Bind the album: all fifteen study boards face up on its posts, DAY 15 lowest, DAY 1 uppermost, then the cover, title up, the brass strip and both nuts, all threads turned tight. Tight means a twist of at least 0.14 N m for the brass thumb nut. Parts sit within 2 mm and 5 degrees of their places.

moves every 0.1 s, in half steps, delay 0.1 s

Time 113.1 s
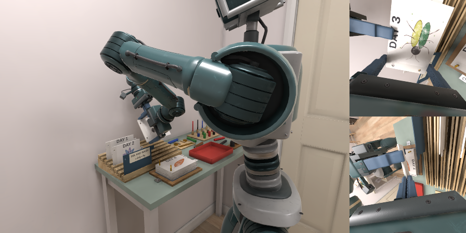C513 R476561477543582462439558554007e525505517 L470571463439559554543581460104e470495382

hold
L502504498
L513522489500500498500e488530495
L528544479496500496500e484550497
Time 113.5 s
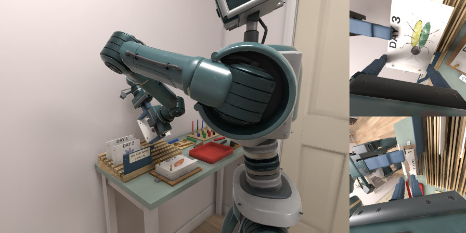C513 R476561477543582461439558554017e525505517 L471571462439559554543581460104e469498381

L539552473486502483500e488534495
R496502500502500502500 L545552472475504468500e491510489
R480508494509500509500 L548544476470506457500
R457516486520502520500 L546536480468506455500
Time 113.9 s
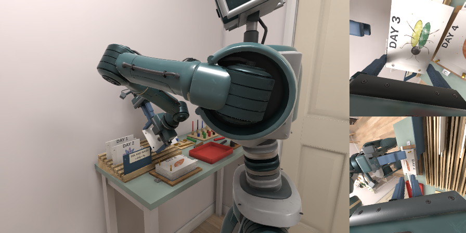C513 R475561477541583463438556555017e524504516 L480583456452575545555566449104e466502380

R434522476529502531500 L546534478466506455500
R418526472536500540500 L544532478466506455500
R414526472538500542500 L542528480470506459500
R420522474534502539500 L538522481473506463500
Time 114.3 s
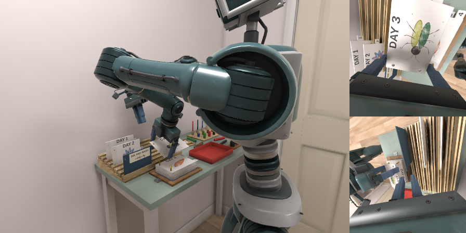C513 R462566472523595480429531564017e519502512 L489589452479594527567534435104e465505379

R442516480525502528500 L529516487481504472500
R463508488516500520500 L519512492488502483500
R482504496507500511500
L504502498498500498500
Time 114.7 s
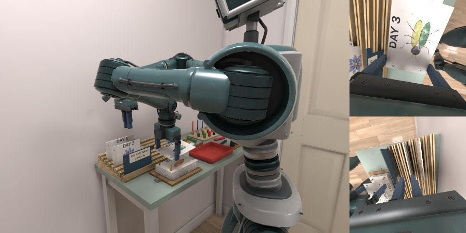C513 R449569468502600500426501567017e512499506 L495593449500599513570509429104e465511379

L500500498498500500500
hold
hold
hold
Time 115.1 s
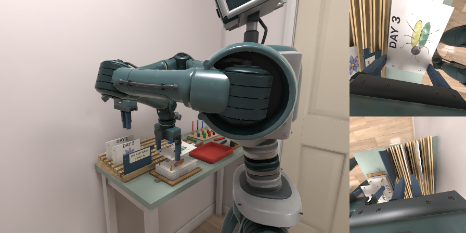C513 R449569468500600500426500567017e512499505 L495593449501599511570508429104e465511379

hold
R500510500 L496510500
R500520498 L494520499
R498528498 L496524500500500498500
R498532498 L498524498
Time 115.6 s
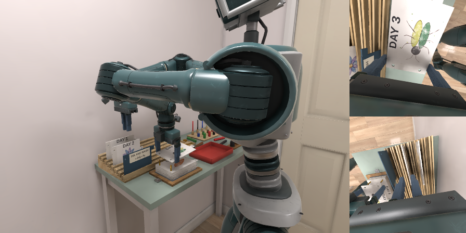C513 R448573468500600500426500567017e512501505 L495596449501599512570507429104e465513379

R498534498 L498522498
R498536498e492512495 L500518500
R498534500e491510493 L502516500
R498530500 L500516498
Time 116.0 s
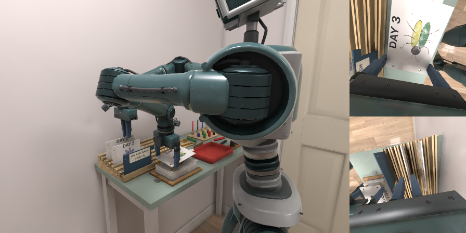C513 R448581467500600500426500568017e510504504 L494601449501599512570507429104e465516379

R500524500 L500514498
R500522500 L500514500498500500500
R500520500 L500518500493500493500
R500518500 L500518498489502491500
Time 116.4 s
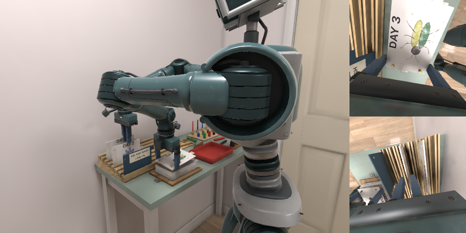C513 R448586467500600500426500568017e509506504 L495604449503600509570504429104e465519380

R500514500 L498510500486500499500e514502523
R500508500500500500483 L498506500485500509510
R500504500 L498502500491500509500
L500500500
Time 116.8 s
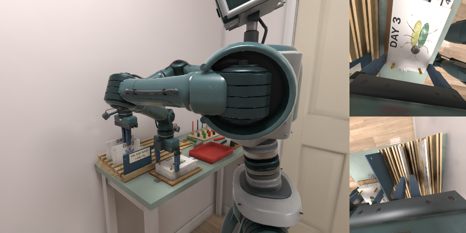C513 R448588467500600500426500568004e509507504 L494606449501600500570499428110e468519385

hold
hold
hold
R500496500 L500494500
R500480500 L498470502502500504500
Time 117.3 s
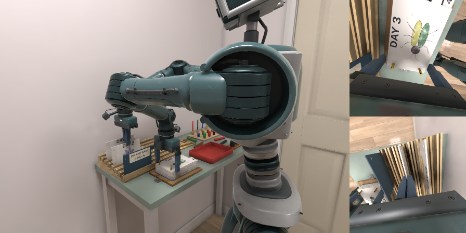C513 R448588467500600500426500568002e509507504 L494605449501600500570500428110e468519385

R502458500 L491442505507500509500
R506438501498500498500 L479426512520498522500
R516428503493500493500 L466420519533496535500
R541436514482500480500 L462424521538496542500e503420484
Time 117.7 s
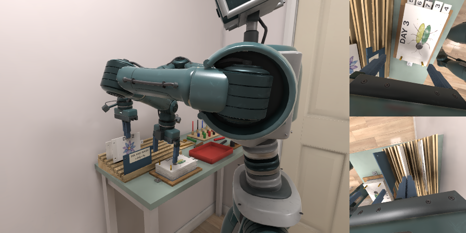C513 R450575467502600498426503567002e512502506 L490590451484598515569521431110e467506382

R568450524471498467500 L462430521540496544500
R578458529467498463500 L462432523540498542500
R580462528465500463500 L460430520540498542500
R572468523469500465500 L462434517536496540500
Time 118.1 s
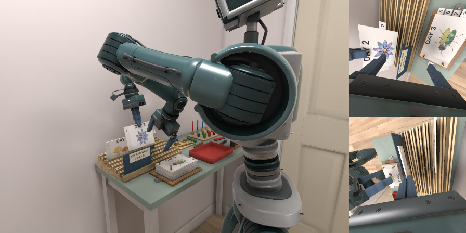C513 R465565473527593475431536562002e521503513 L481575456455579542557561445110e469494379

R562472522473498469500 L466442517533496537500
R545482516482498478500e515504511 L470462519524498526500
R527488511489500485500 L476484518515498515500
R512494505495500493500 L485498509
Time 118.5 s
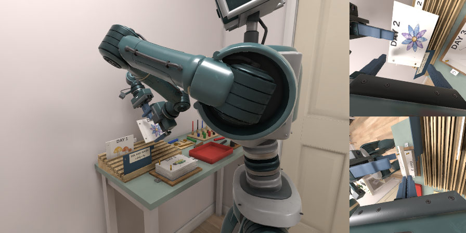C513 R475561476541583463438555555002e525505516 L475567459441560553544580459110e470492380

L496502502502500502500
R500500500500500500500 L500500500
hold
hold
hold
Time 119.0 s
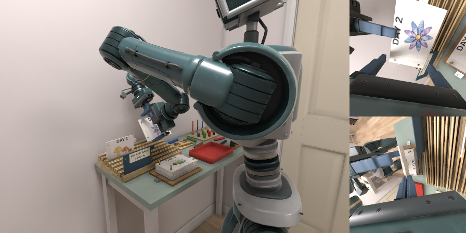C513 R476561477543582461439557554002e525505517 L474567460439558554543581461110e470492380

hold
L493508509
L488518519
L486518517498502498500
L489512511498502500488
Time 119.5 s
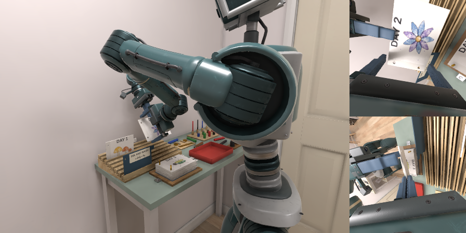C513 R476561477543582461439557554002e525505517 L472569463440559554543581460110e470495382

L493506505500500500500e496514500
hold
hold
hold
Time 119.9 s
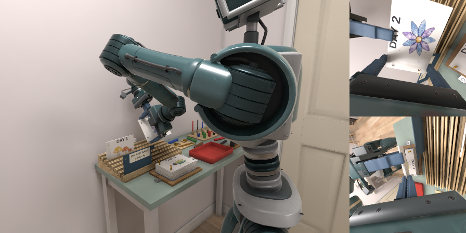C513 R476561477543582462439557555002e525505517 L471570464440559554543581460105e469496381

L500500500500500500491
R500500498500500500515
hold
hold
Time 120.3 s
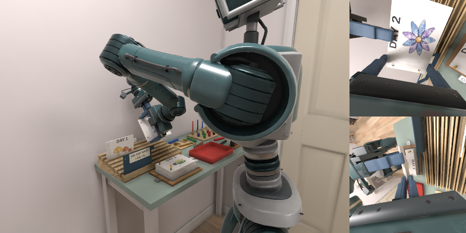C513 R476561477543582462439557555016e525505517 L471570464440559554543581460104e469496381

hold
L502504498
L513524489e494522501
L526544478496500496500e486546497
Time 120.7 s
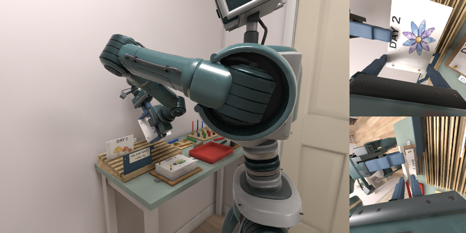C513 R476561477543582462439557554017e525505517 L472572463440559554543581460104e469498382

L537554471486502481500e485544491
R496500500 L543552472475504468500
R480504500507500509500 L547544474470506459500
R460510498514500517500 L544538478466506455500
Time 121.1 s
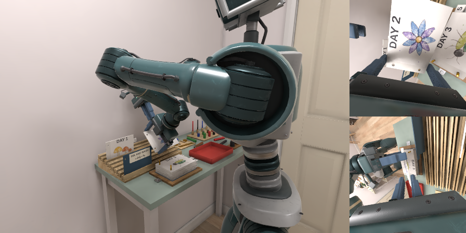C513 R474561477541584463437555556017e524505516 L482583456456578544557563446104e466505379

R436512494522500526500 L542534478466506455500
R418516494529502533500 L544530478466506455500
R410516496533502535500 L542528478470506459500
R410516496535502537500e463476464 L536524481473506463500
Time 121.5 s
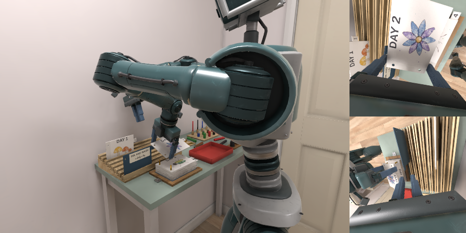C513 R460564476523595479430532564017e519503513 L490589452483595525568530433104e465507378

R416514496531500535500 L526518484480504474500
R426510497527500531500 L517510490488502483500
R446506499520500522500 L509504495493500491500
R466504499513500513500 L502502498
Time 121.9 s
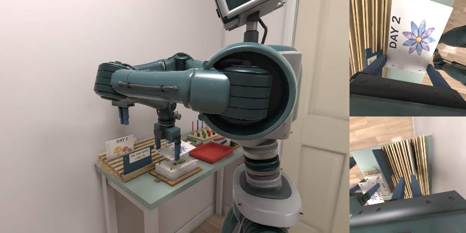C513 R442567475499600502426498567017e511499504 L495592449501599512570508429104e464513378

R484502499505500507500
hold
hold
hold
hold
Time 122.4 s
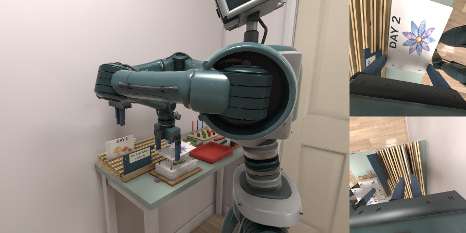C513 R440567475496600504426494567017e510499503 L495593449501599512570508429104e464513378

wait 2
R500508502 L498508500
R500518502 L498518498498502500500
R500528504500502502500 L498524498
R500534502 L498524498
R500536502 L500522498
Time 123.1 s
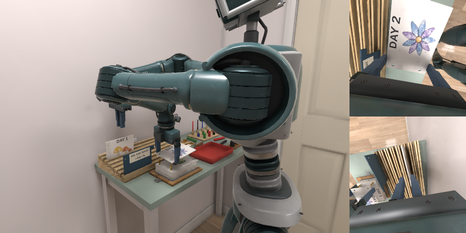C513 R440571475495600504427494568017e510501504 L495596449501599511569507428104e464516379

R500536502 L500520500
R500534504 L500518500
R500530502 L500516498
R498524502 L500514498
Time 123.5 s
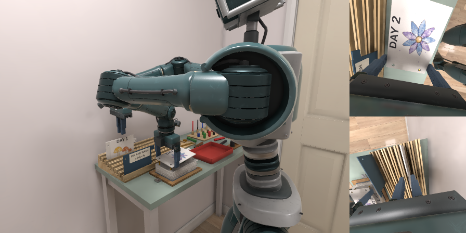C513 R440579476495600504427494568017e509505504 L495601449501599511569507428104e465518379

R500522500 L498512498498500498500
R500520500 L500514498493500493500
R498518500 L500516500489500491500
R498514500 L500512500486500499500
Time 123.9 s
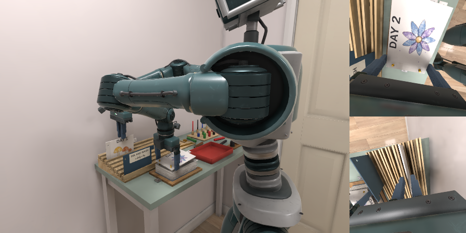C513 R440584476495600504427494568017e508507503 L495604449504600507570502428104e466521380

R500508500500500500483 L498504500485500509510
L500500500491500509500
R500502500 L500500502498500504500
L498500500
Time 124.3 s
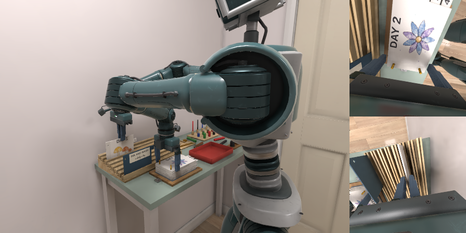C513 R440585476495600504427494568003e508508503 L495605449501600499569499428110e468521384

hold
hold
R500498500 L500494500
R500480500e500498502 L498470502504500504500e496472498
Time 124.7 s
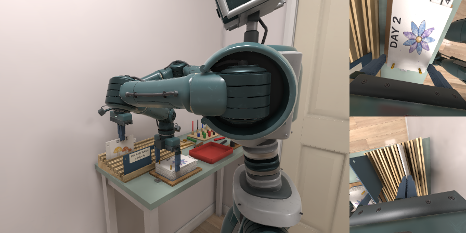C513 R440585476495600504427494568002e508508503 L494604449501600499569499428110e468521384

R504454498e508472503 L491442505509500509500e493450491
R514434499496500496500e514460505 L479426512522498522500
R528426499491500489500 L466424519533496535500
R558440499480500478500 L462426523538496542500
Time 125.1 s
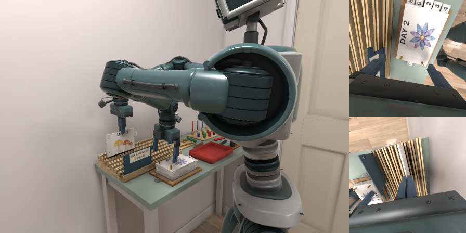C513 R442575476497600502426497568002e510503504 L491592451488599511569516430110e467511382

R586460502469498467500 L462430523540496542500
R598470503464498460500 L464432523538496542500
R598474503464498458500 L462434521538496542500
R592476505465498463500 L462436519538498540500
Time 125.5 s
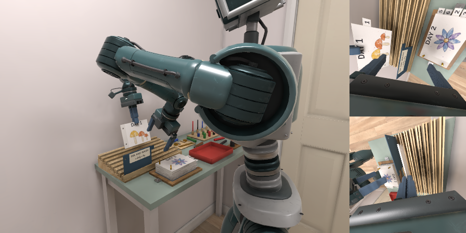C513 R463565476525594476430534563002e520503513 L481575456454579541557561445110e468496379

R578478503471498467500 L466442517533498535500
R558484503478500476500e521506516 L470464517524498526500
R534492501487500485500 L476488516515498515500
R516496501495500491500 L487498509
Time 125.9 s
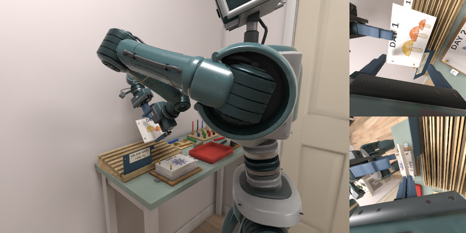C513 R475561477541583462438556555002e525505517 L475567460440559554543581460110e468494379

hold
R500500500
L500500502
hold
L500500500
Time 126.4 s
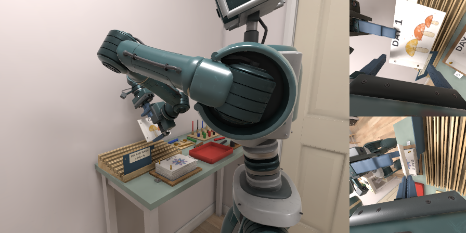C513 R476561477542582461439557555002e525505517 L474567460440559554543581460110e468494380

hold
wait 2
L491510505
L483518510
L483518512
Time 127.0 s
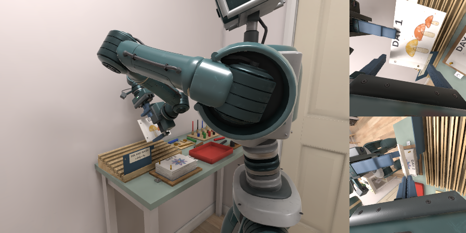C513 R476561477542582461439557555002e525505517 L473568461440559554543581460110e468496380

L487512511500502502488e503504506
L493508505
L498502502502500500500
hold
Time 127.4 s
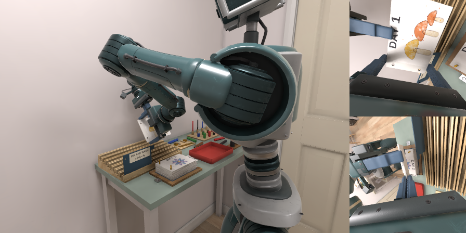C513 R476561477542582461439557555002e525505517 L471570463440558555542581460105e469497381

hold
R500500500498500502500 L500500500500500500491
R500500500498500502515
hold
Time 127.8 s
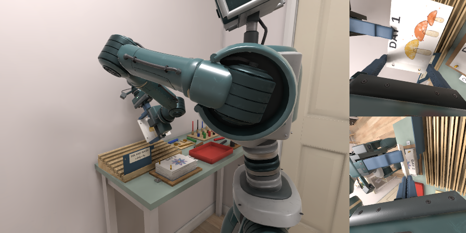C513 R476561477542582461439557555002e525505517 L471570463439558555542582460105e469497381

hold
hold
L502504498
L513522489498500498500
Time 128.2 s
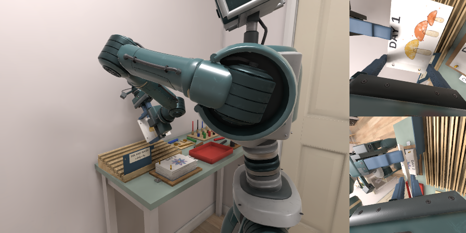C513 R476561477542582461439557554017e526505517 L471571463440558555542582460105e468497381

L526544478496500496500e486546497
L537554473486502483500e483550490
R498502498502500500500 L545552472475504468500e489524489
R490510483509500509500 L546544476468506459500
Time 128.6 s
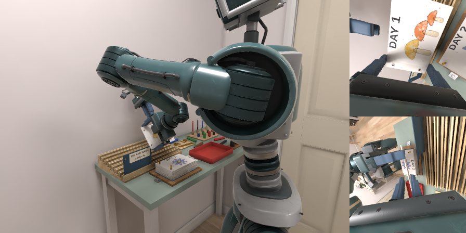C513 R476561477542582461439557554017e526505517 L476579459444564552547577456105e466504380

R477520466518500520500 L544538478466506455500
R463530448529500533500 L544532480466506455500
R454538437536502540500 L544530480468506457500
R452538435538502542500 L542528480468504459500
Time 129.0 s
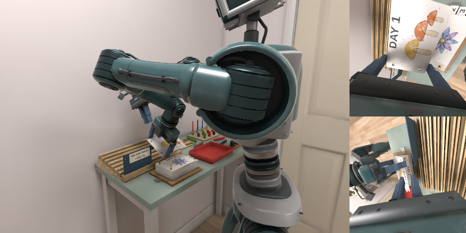C513 R471565470530591473432541561017e523503515 L486587454471589534564545438105e465505378

R455532442535500537500 L538524481471504463500
R466522457523500528500e467478465 L527518486480504474500
R478514474514500519500 L517510490488502483500
R491506489507500511500 L509504495
